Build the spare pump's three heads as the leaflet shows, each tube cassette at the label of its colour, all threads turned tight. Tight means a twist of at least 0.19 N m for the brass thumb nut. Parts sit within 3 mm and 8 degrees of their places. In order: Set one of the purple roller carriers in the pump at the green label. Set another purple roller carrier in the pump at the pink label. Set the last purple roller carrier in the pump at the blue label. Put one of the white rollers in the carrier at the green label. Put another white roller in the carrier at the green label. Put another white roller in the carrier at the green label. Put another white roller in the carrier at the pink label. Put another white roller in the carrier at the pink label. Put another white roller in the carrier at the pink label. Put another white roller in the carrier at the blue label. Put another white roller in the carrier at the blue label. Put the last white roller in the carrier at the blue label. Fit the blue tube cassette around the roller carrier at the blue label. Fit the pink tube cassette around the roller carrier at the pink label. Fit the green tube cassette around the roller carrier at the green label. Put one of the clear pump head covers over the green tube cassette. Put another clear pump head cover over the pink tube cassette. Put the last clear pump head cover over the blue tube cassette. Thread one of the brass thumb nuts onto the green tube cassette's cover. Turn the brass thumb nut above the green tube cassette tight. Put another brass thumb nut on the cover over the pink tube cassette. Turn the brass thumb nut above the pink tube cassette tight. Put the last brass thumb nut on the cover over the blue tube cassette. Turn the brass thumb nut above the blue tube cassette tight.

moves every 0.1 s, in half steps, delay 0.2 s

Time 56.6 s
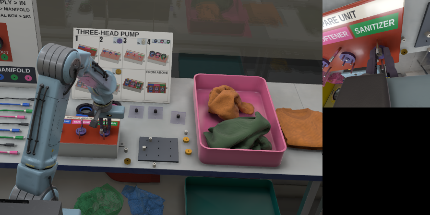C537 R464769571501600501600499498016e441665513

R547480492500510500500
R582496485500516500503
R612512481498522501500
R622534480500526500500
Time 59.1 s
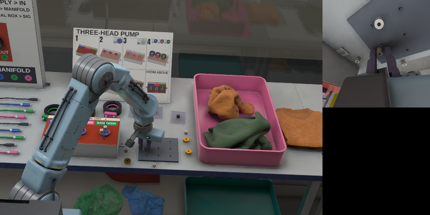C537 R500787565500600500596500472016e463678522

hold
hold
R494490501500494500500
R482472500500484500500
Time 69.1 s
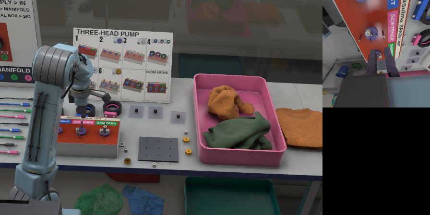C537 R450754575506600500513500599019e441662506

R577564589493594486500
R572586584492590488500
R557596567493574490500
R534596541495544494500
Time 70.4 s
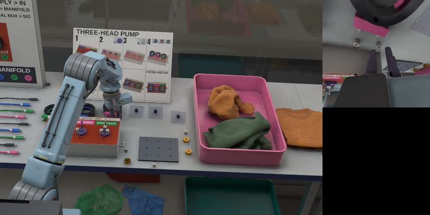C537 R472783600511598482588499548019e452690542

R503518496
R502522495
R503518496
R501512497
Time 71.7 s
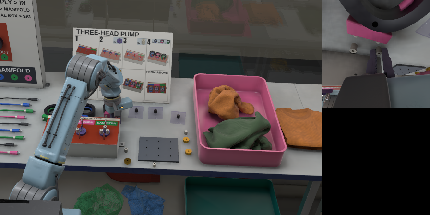C537 R472789599511598482587499548012e453692544

hold
R500496500
R500480500
R497456499
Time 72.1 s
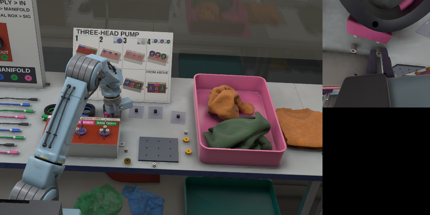C537 R472788599511598482587499548011e453691544

R486414487500506500500
R469378471500516500500
R437366442500532500500
R408380417500544500500
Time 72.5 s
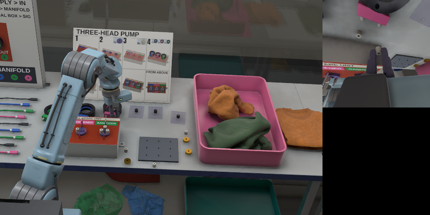C537 R469771596510598482590499543011e449682536

R396446403498550501500
R398512406498550501500
R424540431496538502500
R454534458498524501500
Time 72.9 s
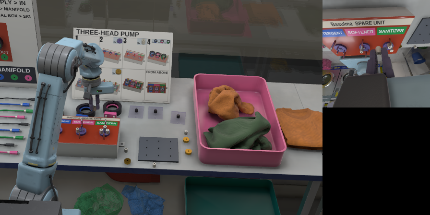C537 R448758577503598481600499509011e436666518

R481520480500512500500
hold
hold
hold
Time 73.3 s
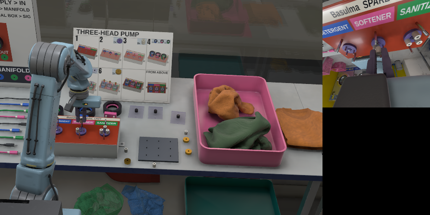C537 R442763571500598480600499498011e434665516

hold
hold
R497508499
R499516498
R499522498
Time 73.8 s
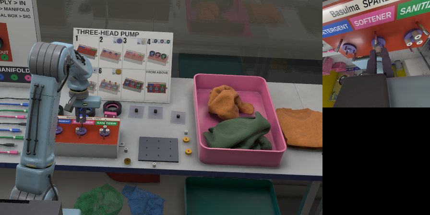C537 R442763571500598480600499498011e434665516

R499526498
R499524498
R499518498
R500508500
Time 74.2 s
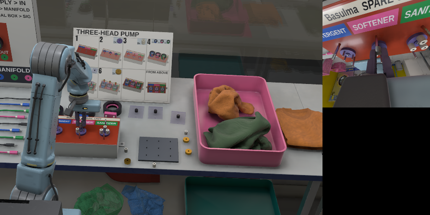C537 R442768571500598480600499498011e435667519

hold
hold
R500502500500500500510
R500502500500500500505
hold
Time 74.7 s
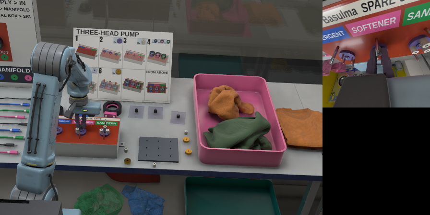C537 R442769571500598480600499498011e435667519

hold
hold
hold
R498498501
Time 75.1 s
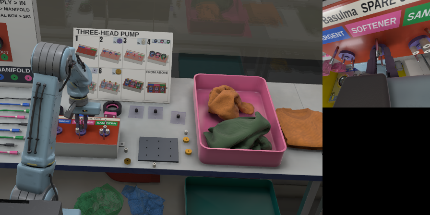C537 R442770571500598480600499498016e435667519

hold
R498488501
R500474500
R504458507498496501500
R513444520496488500500
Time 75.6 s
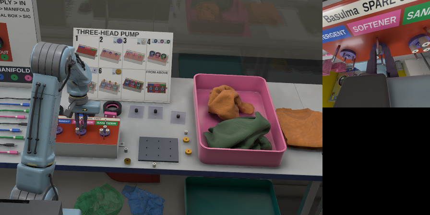C537 R441767571500598480600499498016e434666518

R526458547491476500503
R545492578484460499500
R557532599479450495500
R559568602478448493500
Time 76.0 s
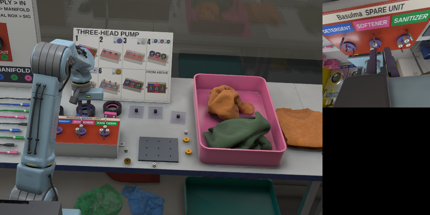C537 R447759581505596474599500517019e436670524

R550590585483456493500
R533598555491472496500
R515580526496484497500
R505552509
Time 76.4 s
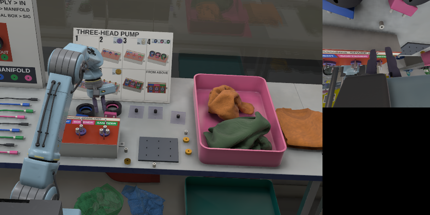C537 R458776599519592465589500546019e440689546

R501526502
R500510500
hold
hold
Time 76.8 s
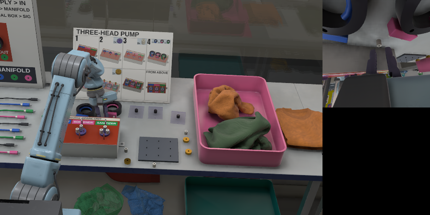C537 R458783600520592465587499549019e441693549

hold
R501504497
R502510495
R505518493
R504522491
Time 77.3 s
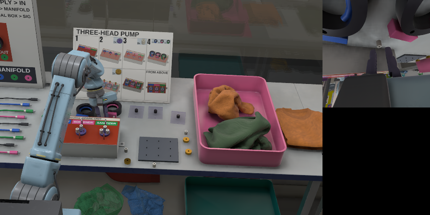C537 R458784600520592466587499549019e441694549

R505520493
R504514495
hold
hold
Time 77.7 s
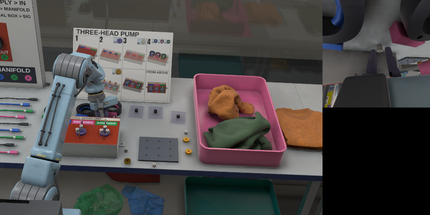C537 R459788598520592465587499549019e442695550

hold
R499500498500500500481
hold
R500500500
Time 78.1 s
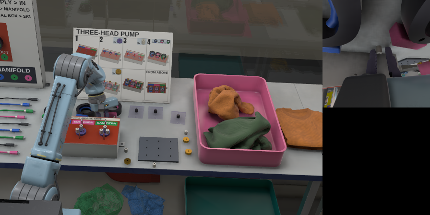C537 R460788598520592465587499549019e442695550

hold
hold
hold
R500494500
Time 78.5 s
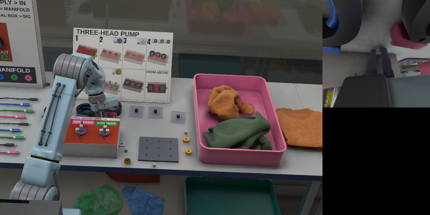C537 R460788598520592465587499549011e442695550

R500482500
R500454500e503480483
R499418498
R493396486500494500500
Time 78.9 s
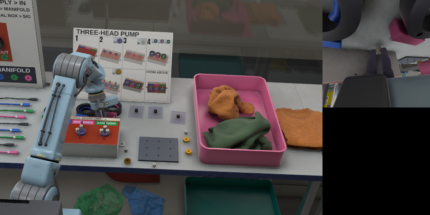C537 R460784598520592465587499549011e442692548

R483396462500482500500
R471420434498470501500
R461450410498458501500
R456482401500452500500
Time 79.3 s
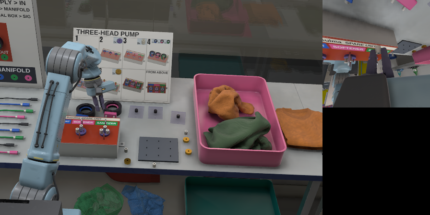C537 R456762589524592468580499560011e438678534

R456500401500454500500
R465508419500462500500
R477512447500476500500
R487512475500488500500
